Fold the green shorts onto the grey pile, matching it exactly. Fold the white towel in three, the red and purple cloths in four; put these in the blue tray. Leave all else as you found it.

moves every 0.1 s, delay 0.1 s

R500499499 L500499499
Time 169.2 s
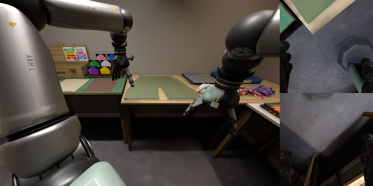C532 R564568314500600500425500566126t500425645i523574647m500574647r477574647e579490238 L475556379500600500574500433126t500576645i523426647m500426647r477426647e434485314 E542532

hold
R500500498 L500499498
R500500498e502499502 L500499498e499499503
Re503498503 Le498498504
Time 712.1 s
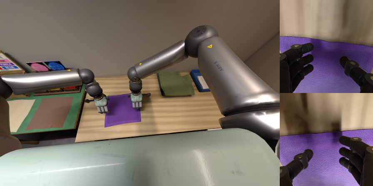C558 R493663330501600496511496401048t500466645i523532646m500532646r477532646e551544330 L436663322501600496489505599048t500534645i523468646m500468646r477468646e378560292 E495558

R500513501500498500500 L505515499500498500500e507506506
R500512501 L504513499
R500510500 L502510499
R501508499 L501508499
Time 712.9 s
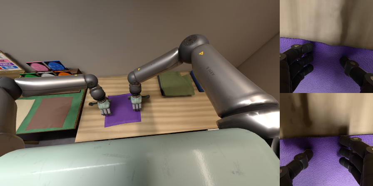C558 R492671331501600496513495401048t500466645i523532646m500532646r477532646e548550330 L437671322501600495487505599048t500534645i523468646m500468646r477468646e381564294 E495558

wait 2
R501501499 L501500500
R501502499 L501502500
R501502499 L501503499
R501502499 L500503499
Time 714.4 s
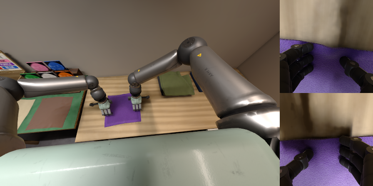C558 R492673331501600496513496401048t500467644i523532646m500532646r477532646e548552330 L437673322501600496487504599048t500534645i523468646m500468646r477468646e381565294 E495558

hold
R501502498i500495500m500495500r500495500 Lm500505500r500505500
Rt500504500i500495500m500495500r500495500 Lt500496500i500504500m500505500r500505500
Rt500504500i500495500m500495500r500495500 L500502498t500496500i500504500m500505500r500505500
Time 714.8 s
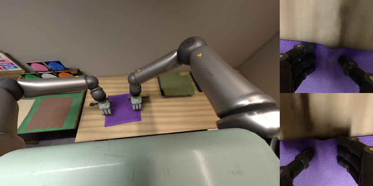C558 R492673331500600496513496401040t500469644i523526646m500527646r477527647e548552330 L437673322501600496487504599040t500531645i523473646m500473646r477473646e381565294 E495558

Ri500495500m500495500r500495500 Lt500496500i500504500m500505500r500505500
Rt500504500i500495500m500495500r500495500 Lt500496500i500504500m500505500r500505500
Rt500504500i500495500m500495500r500495500 Lt500496500i500504500m500505500r500505500
Ri500495500m500495500r500495500 Lt500496500i500504500m500505500r500505500
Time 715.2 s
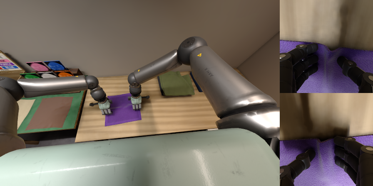C558 R492673331500600496513496401032t500471644i523521646m500521646r477521647e548552330 L437673322501600496487504599032t500529645i523477646m500479646r477479646e381565294 E495558

Rt500504500i500495500m500495500r500495500 Lt500496500i500504500m500505500r500505500
Ri500495500m500495500r500495500 Lt500496500i500504500m500505500r500505500
Rt500504500i500495500m500495500r500495500 L500503498t500496500i500504500m500505500r500505500
Rt500504500i500495500m500495500r500495500 Lt500496500i500504500m500505500r500505500
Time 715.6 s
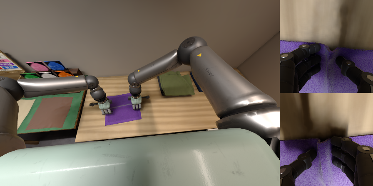C558 R492673331500600496513496401024t500474644i523515646m500516646r477516647e548552330 L437673322501600496487504599024t500526644i523482646m500484646r477484646e381565294 E495558

Ri500495500m500495500r500495500 L500502498i500504500m500505500r500505500
Rt500504501i500495500m500495500r500495500 Lt500496500i500504500m500505500r500505500
R501503499i500495500m500495500r500495500 Li500504500m500505500r500505500
Rt500504500i500495500m500495500r500495500 Lt500496500i500504500m500505500r500505500
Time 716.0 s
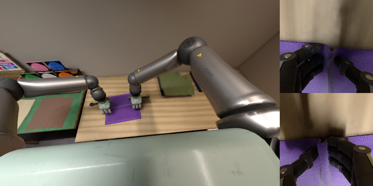C558 R492673331500600496513496401016t500477645i523510646m500511647r477511647e548552330 L437673322501600496487504599016t500523644i523486646m500489647r477489647e381565294 E495558

R501503498500499500500t500505500i500495500m500495500r500495500 Li500504500m500505500r500505500
Rt500505500i500495500m500495500r500495500 Lt500496500i500504500m500505500r500505500
R502502498i500495500m500495500r500495500 Li500504500m500505500r500505500
Rt500505500i500495500m500494500r500495500 Lt500496500i500504500m500505500r500505500
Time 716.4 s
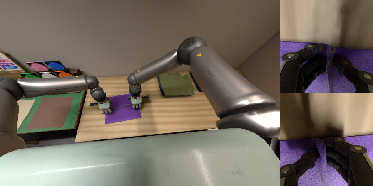C558 R492673331500600496514496401009t500481645i523505647m500507647r477506647e548552330 L437673322501600496487504599008t500520644i523490646m500494647r477494647e381565294 E495558

Rt500505500i500495500m500493499r500494500 Li500504500m500505500r500505500
Rt500503500 Lt500496501i500504501m500505500r500505500
Rt500511496i500495497m500492496r500494497 Lt500498501i500504501m500502500
Rt500521490i500490494m500486493r500490494 Lt500501500i500505500m500501499
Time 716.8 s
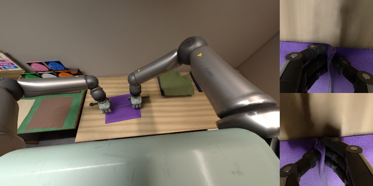C558 R492673331500600496514496401005t500482645i523500647m500505648r477501647e548552330 L437673322501600496487504599005t500519646i523494647m500496648r477499647e381565295 E495558

Rt500528485i500486492m500482490r500486492 Lt500498499i500501499m500503499
Rm500482491r500489494 L500502499t500488495i500505497m500508496r500506497
Rt500525487i500493497 Lt500478491i500509495m500513494r500511494
Ri500497499 Lt500471486i500513493m500517492r500514492
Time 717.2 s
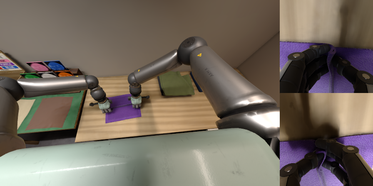C558 R492673331500600496514496401003t500486644i523490641m500506647r477495643e548552330 L437673322501600496487504599004t500518645i523499645m500496647r477502645e381565294 E495558

L500502498t500473486i500510495
Lr500510495
Li500502499
R501503499
hold
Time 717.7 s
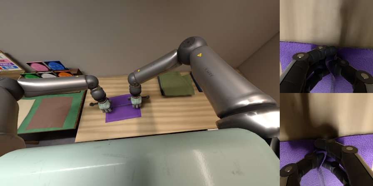C558 R492673331501600496514496401003t500486644i523490641m500506647r477496643e548552330 L437673322501600496487504599003t500516644i523508640m500495647r477505644e381565294 E495558

L500503498
R502502499
hold
L500502498
hold
R502503499
hold
hold
R501502499 L500503498
hold
hold
R502503499 L500502497
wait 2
R502502499 L500503498
hold
L500502498
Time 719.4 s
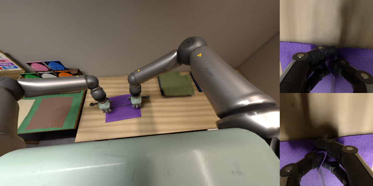C558 R492673331500600496514496401003t500486644i523490641m500506647r477496644e548552330 L437673322501600496487504599003t500516644i523508640m500495647r477505644e381565294 E495558

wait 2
R502496498501501500500 L500495498
R502489498 L499488498501500501500
R502484499502501500500 L499484499502500501500t500475487
R501482499502501500500 L500483499502500501500
R502482499502501500500 L500482499502500501500
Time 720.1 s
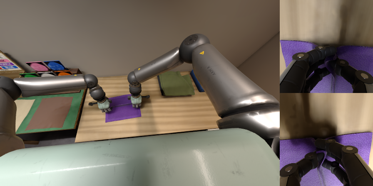C558 R492668331500600498513498401002t500486644i523490641m500506647r477496644e550548330 L437669322500600497487503599003t500515644i523508640m500494648r477505644e380562293 E495558

R502482500502501500500 L500482500502500501500
R501479502502501501500 L499479502503500501500
R501476503503501501500 L499476505503500500500
R501475503503501500500 L499475506503500500500
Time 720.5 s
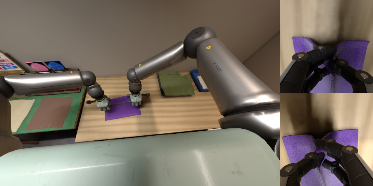C558 R492660331499600501512501401002t500486644i523490641m500506647r477496644e552542330 L437660322500600501488499599003t500514644i523508640m500494648r477505644e378558292 E495558

R501475503503501500500 L499474507503501501500e499479502
R501474503503501500500 L500474506503501501500e501473504
R501475505504501500500 L500474508503500501500
R501478512504501500500e500482497 L499478514504500500500
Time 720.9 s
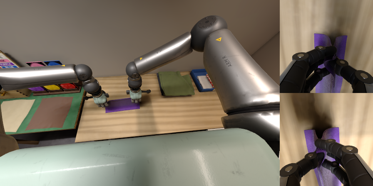C558 R492649333499600506511506401002t500486644i523490641m500506647r477496644e554534329 L437650326499600505489495599002t500514644i523508640m500494648r477505644e377549293 E495558

R500482519504501501500 L498482521505501500500
R499484523505501501500 L498484525505501501500
R499485524505501500500 L498484525504501501500
R500484524505501500500 L499484525504500501500
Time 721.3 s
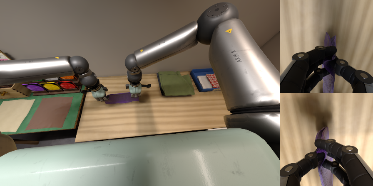C558 R491641342499599512509512401002t500486644i523490641m500506647r477496644e554529328 L436642335499599512490488599002t500514644i523508640m500494648r477505644e378545293 E495558

R500485523505501501500 L498485525505500501500
R500491524504501501500 L498491525505500501500
R499498525504500500500 L498498526504500500500
R499502526504500500500 L498501527504500500500e507500507
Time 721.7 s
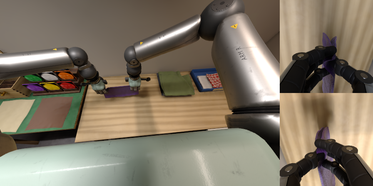C558 R490636353498598518508518402002t500486644i523489641m500506647r477496644e553527328 L435637347498598518491482598002t500514644i523508640m500494648r477505644e380544295 E495558

R499503526504500500500 L498502527504500501500e507499507
R500502526504500501500 L498501527504500501500e510501509
R500502525504500501500 L498502526504500501500e509503508
R500502525504500500500 L498501526504500500500e509504508
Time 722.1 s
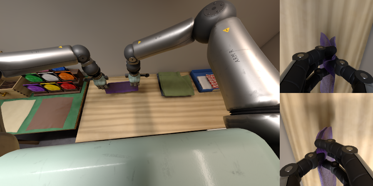C558 R489638364498597523508523403002t500486644i523489641m500506647r477496644e551529328 L434638358498597523491477597002t500514644i523508640m500494648r477505644e383544298 E495558

R500500524504500500500 L498500525504500500500
R501502514 L498501514503500500500
R501500505 L500500505
hold
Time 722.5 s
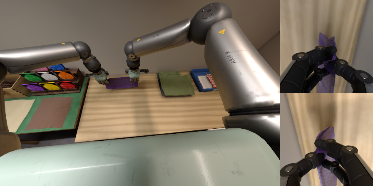C558 R489638372498596526509527404002t500486644i523489641m500506647r477496644e549530328 L433639366498596526492474596002t500514644i523508640m500494648r477505644e385544299 E495558

hold
L500499499
hold
hold
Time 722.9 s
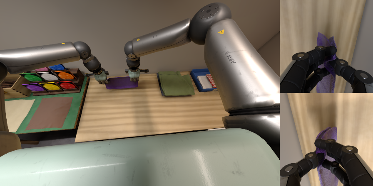C558 R488638372498596527509527404002t500486644i523489641m500506647r477496644e549530328 L433639367498596527492473596002t500514644i523508640m500494648r477505644e385544300 E495558

hold
hold
hold
hold
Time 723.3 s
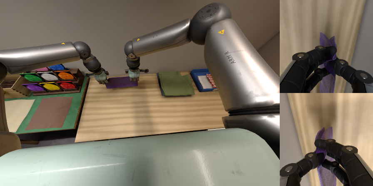C558 R488638372498596527509527404002t500486644i523489641m500506647r477496644e549530328 L433639367498596527492473596002t500514644i523508640m500494648r477505644e385544299 E495558

hold
hold
hold
hold
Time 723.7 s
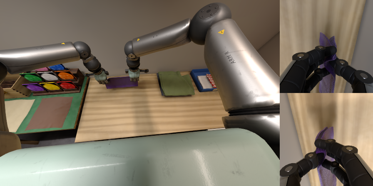C558 R488638372498596527509527404002t500486644i523489641m500506647r477496644e549530328 L433639367498596527492473596002t500514644i523508640m500494648r477505644e385544299 E495558

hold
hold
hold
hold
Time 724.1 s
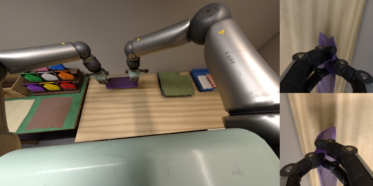C558 R488638372498596527509527404002t500486644i523489641m500506647r477496644e549530328 L433639367498596527492473596002t500514644i523508640m500494648r477505644e385544299 E495558

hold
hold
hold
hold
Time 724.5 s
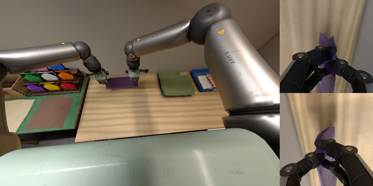C558 R488638372498596527509527404002t500486644i523489641m500506647r477496644e549530328 L433639367498596527492473596002t500514644i523508640m500494648r477505644e385544299 E495558

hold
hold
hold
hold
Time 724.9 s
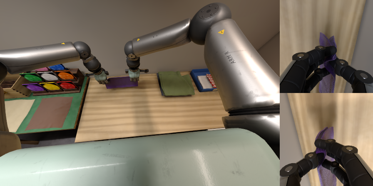C558 R488638372498596527509527404002t500486644i523489641m500506647r477496644e549530328 L433639367498596527492473596002t500514644i523508640m500494648r477505644e385544299 E495558

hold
R502501498 L500500498
R502506495 L501506496
R502512493 L501512494
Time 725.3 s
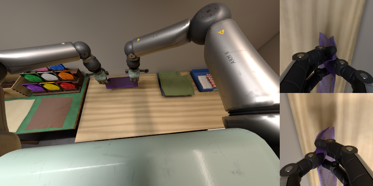C558 R488638372498596527509527404002t500486644i523489641m500506647r477496644e549531328 L433639367498596527492473596002t500514644i523508640m500494648r477505644e385545299 E495558

R501515492 L501514492500499500500
R501515491 L501513491
R502512487 L502511488
R503507484 L502507484499500500500
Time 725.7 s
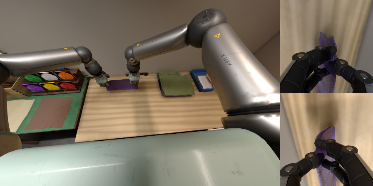C558 R489645368498596527509527404002t500486644i523489641m500506647r477496644e549534329 L433645363498596527491473596002t500514644i523508640m500494648r477505644e384548299 E495558

R503505482499500501500e501502501 L502504482
R503505482e501499500 L502504483
R503505483e500501500 L502505483
R502505483e502505501 L502505483
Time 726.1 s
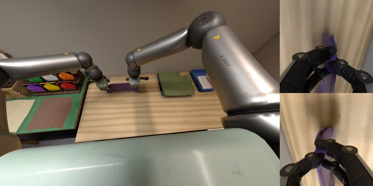C558 R489648361497597526509526404002t500486644i523489641m500506647r477496644e550534329 L434648357498597526491474596002t500514644i523508640m500494648r477505644e382550297 E495558

R502504484499500500500e501505501 L502504483499500500500
R503505483 L503505483
R503507483 L502506484
R503508485499501500500 L502507485499499500500
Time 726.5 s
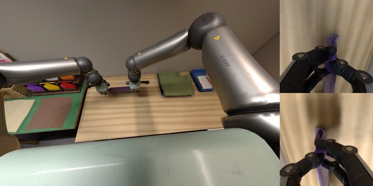C558 R490650354497597525509525404002t500487644i523489641m500506647r477496644e551536329 L435651349498597525491475596002t500514644i523508640m500494648r477505644e380551295 E495558

R502509485 L502509484
R502509485499500500500 L502510485499500500500
R502510485 L502509485499500500500
R503510485499500500500 L502509485499500500500
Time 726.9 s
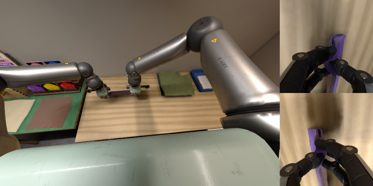C558 R490654348498597523508523403002t500487644i523489641m500506647r477496644e550539330 L435655343498597523491477597002t500514644i523508640m500494648r477505644e379553294 E495558

R503509485499500500500 L502509485499500500500
R502509485499500500500 L502509485499500500500
R502510484498500500500 L502509485498500500500
R502511483498500500500 L502511483498500500500
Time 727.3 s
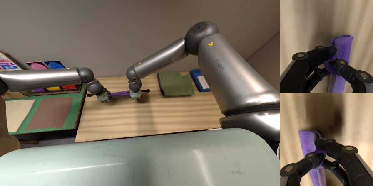C558 R491659342498598522509522403002t500487644i523489641m500506647r477496644e550542330 L436659337498598521491479597002t500514644i523508640m500494648r477505644e378556293 E495558

R502511483498500500500 L502512483498500500500e501505500
R503512483498500500500 L502511483498500500500e501505500
R503512483498500500500e496508500 L502510484498500500500e501505500
R503511484498500500500 L502511483498499500500
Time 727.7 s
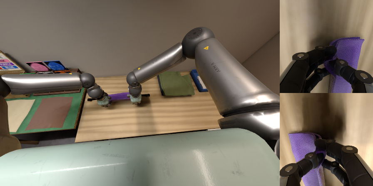C558 R492664335498598518509518402002t500487644i523489641m500507647r477496644e549546330 L437664330498598518491482598002t500514644i523508640m500494648r477505644e378558293 E495558

R502508485497500500500 L502508484498499500500
R502505486 L502505486497500499500
R502503487498501500500 L502503488
R502504487498501500500 L502504488498500500500
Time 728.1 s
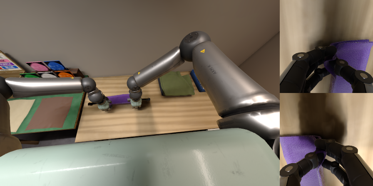C558 R492668329498599515509515402002t500487644i523489641m500507648r477496644e548548330 L437668324499599514491486599002t500513644i523508640m500494648r477505644e378560292 E495558

R502504488498500500500 L501504487498500500500
R502504489498500500500 L501503488498500500500
R502502492498500500500 L501502492
hold
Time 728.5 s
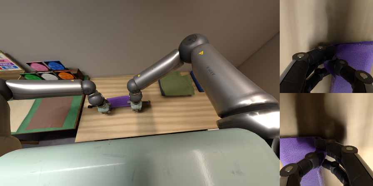C558 R492670324499599511508512401002t500487644i523489641m500507648r477496644e548550330 L438670319499599511491488599002t500513644i523508640m500494648r477505644e378562291 E495558

hold
hold
R501499498t500520489i500502500m500484492r500496497 L501499498499500500500t500480490i500498501m500517492r500505497
R501499497499500500500t500506496i500517504m500499497r500511501 L501499497t500494496i500484505m500501497r500489501
R501499496t500489501i500533506m500514499r500522503 L501499496499499500500t500511500i500475505m500484498r500475502
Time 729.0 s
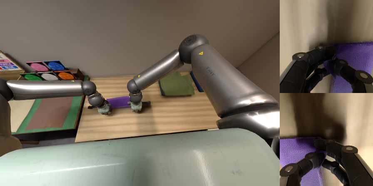C558 R492670323499599511509511401002t500487644i523490641m500507648r477496644e548550330 L438670319499599510491489599002t500513644i523507641m500493648r477505644e378562291 E495558

R502500496499500500500t500482502i500536505m500520499r500527503 L501499496498499500500t500518501i500472504m500479498r500470502
R501500496499500500500t500479502i500529502m500520499r500522501 L501499496498500500500t500521502i500480502m500478498r500474501
R501499496498500500500t500487501i500515500m500513500r500516500 L501499496t500513502i500484502m500487500r500484501
R501499496t500494500i500506500m500506500r500509500 L501499496499500500500t500505501i500490501m500495500
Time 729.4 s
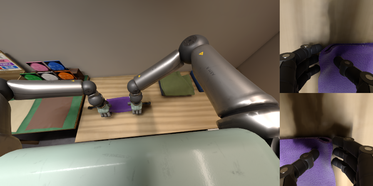C558 R493670322499600509509509401037t500472645i523526646m500526646r477522646e549551330 L438670317499600508490492599038t500528644i523479646m500473646r477476646e378562291 E495558

R501499496499500500500t500499500i500501500m500501500 L501499496498500500500r500497500
R501499496499500500500 L502499496
R501499496498500500500 L502499496499500500500
R502500496 L501499496498500499500
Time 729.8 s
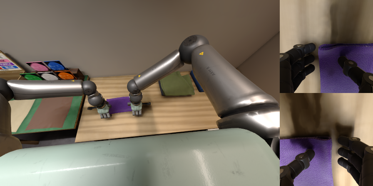C558 R493670321499600506509506401043t500469645i523529646m500529646r477529646e549551330 L438670316499600506491494599043t500531645i523471647m500470646r477471646e378562292 E495558

R502500496499500499500 L501499496
R501499496499500499500 L501499496499500500500
R500499496499500500500 L501499496499500500500
hold
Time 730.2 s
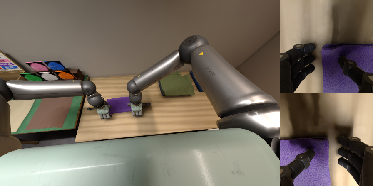C558 R493670319500600505509505400043t500469645i523529646m500529646r477529646e549551330 L438670314500600504491496599043t500531645i523471647m500470646r477471646e378562291 E495558

hold
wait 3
R501500500
hold
hold
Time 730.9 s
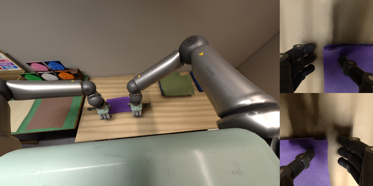C558 R493670319500600504509504400043t500469645i523529646m500529646r477529646e549551330 L438670314500600503490497599043t500531645i523471647m500470646r477471646e378562291 E495558

hold
R501495497499500500500 L501495498
R502490495 L501491496
R502488495 L500489495500501501500
R502489495 L500489495
